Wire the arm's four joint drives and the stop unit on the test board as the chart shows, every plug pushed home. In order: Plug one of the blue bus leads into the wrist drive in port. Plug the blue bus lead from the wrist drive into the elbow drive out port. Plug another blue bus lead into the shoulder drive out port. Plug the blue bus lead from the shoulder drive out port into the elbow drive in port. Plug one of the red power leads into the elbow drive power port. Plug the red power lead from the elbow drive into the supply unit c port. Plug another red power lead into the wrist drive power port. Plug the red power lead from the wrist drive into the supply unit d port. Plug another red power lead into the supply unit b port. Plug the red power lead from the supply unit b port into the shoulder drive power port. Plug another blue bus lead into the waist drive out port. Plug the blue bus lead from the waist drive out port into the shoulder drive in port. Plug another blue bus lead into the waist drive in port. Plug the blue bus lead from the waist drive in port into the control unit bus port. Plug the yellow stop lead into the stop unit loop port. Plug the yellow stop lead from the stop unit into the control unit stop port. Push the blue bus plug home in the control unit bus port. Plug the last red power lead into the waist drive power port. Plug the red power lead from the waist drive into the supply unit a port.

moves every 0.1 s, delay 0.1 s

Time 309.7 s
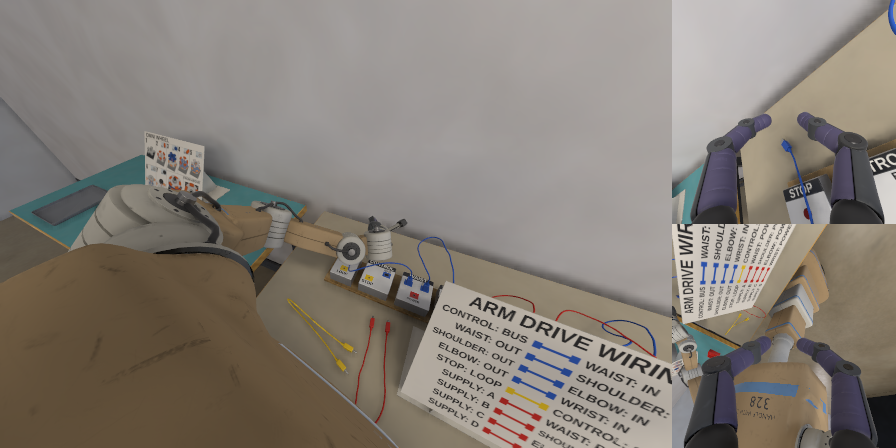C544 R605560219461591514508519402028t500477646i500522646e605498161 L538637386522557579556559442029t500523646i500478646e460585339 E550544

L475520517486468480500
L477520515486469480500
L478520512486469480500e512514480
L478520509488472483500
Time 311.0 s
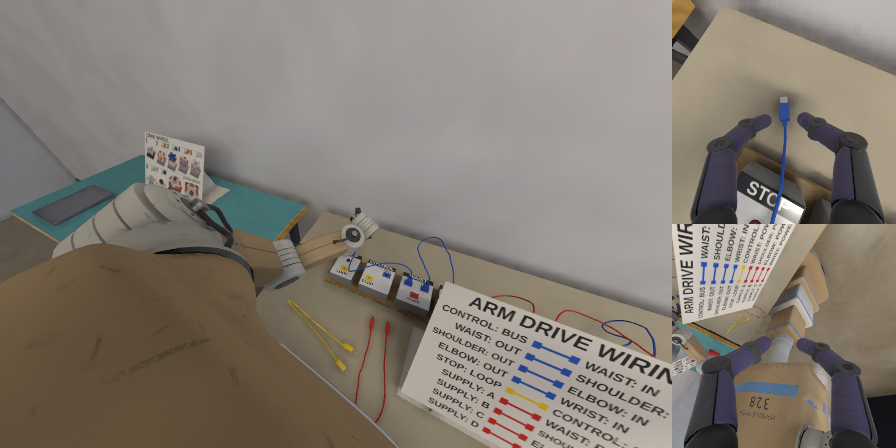C544 R605561219461591514508519402028t500477646i500522646e605498161 L517660398497582557600500505029t500523646i500478646e468600322 E550544

L501518504511500504500
L500517504511500503500
L501515503509501503500
L500510502508501502500
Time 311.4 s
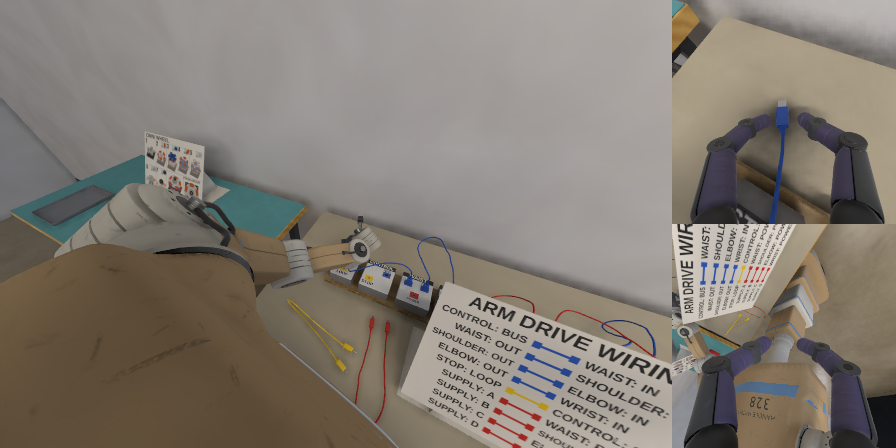C544 R605561219461591514508519402028t500477646i500522646e605498161 L518668400493573568600505505029t500523646i500478646e474598321 E550544

L499505501505500501500t500492498i500512497
L499503501t500496500i500504500
L499501501t500496501i500503501
Lt500498501i500501502
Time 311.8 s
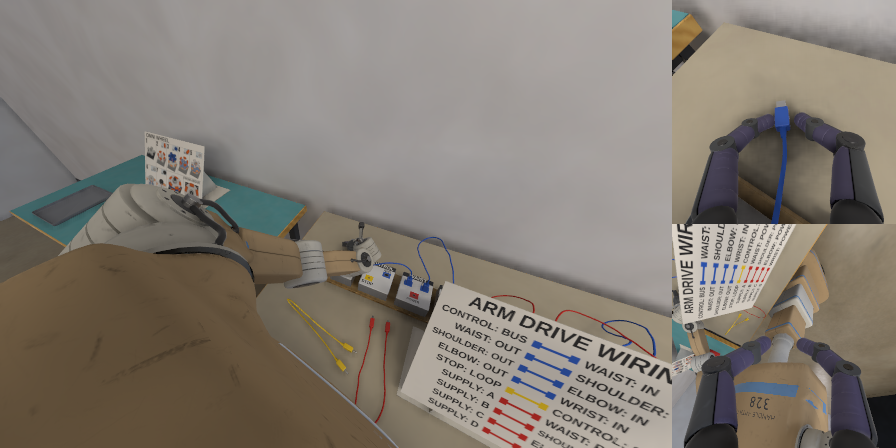C544 R605561219461591514508519402028t500477646i500522646e604498161 L518672402491567573600507505018t500519645i500484645e482596320 E550544

L498500499t500498501i500503501
Lt500496500i500505500
Li500506500
Lt500496499i500509497
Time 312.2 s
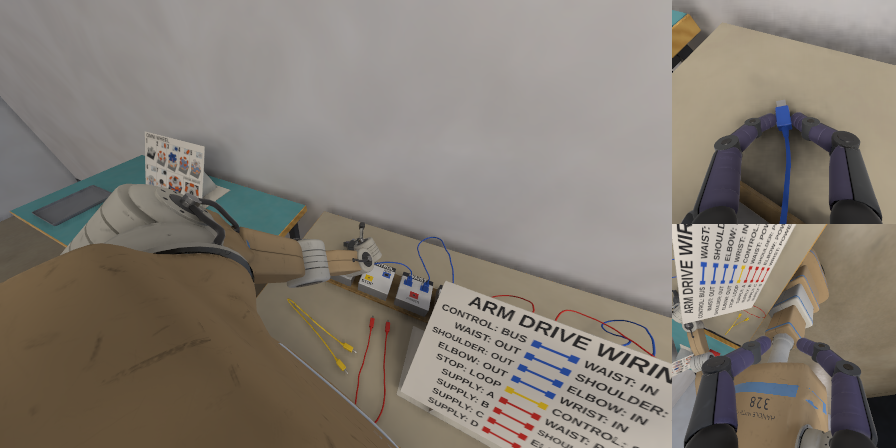C544 R605561219461591515508519402028t500477646i500522646e605498161 L519672402492567574600506505015t500516646i500485647e483596320 E550544

Lt500483492i500528485
Lt500471483i500542470
Lt500467479i500544466
Li500544467
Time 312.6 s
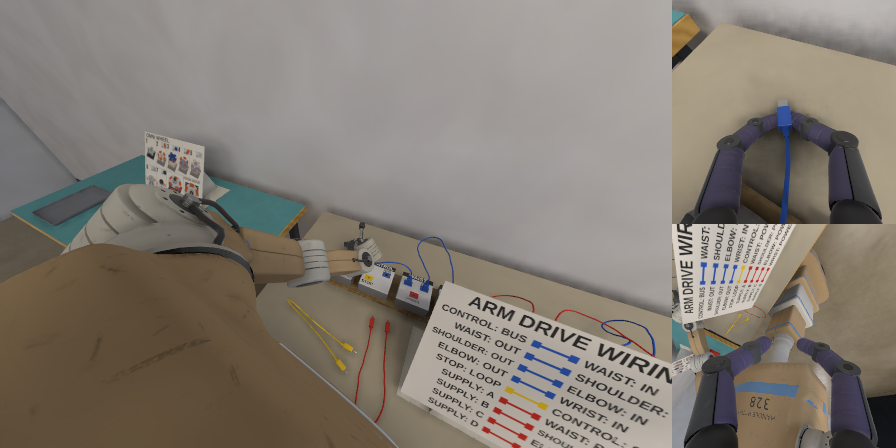C544 R605561219461591514508519402028t500477646i500522646e604498161 L519672402492567574600506505010t500514645i500488646e483596320 E550544

hold
Lt500469481
L497495498
L497489497
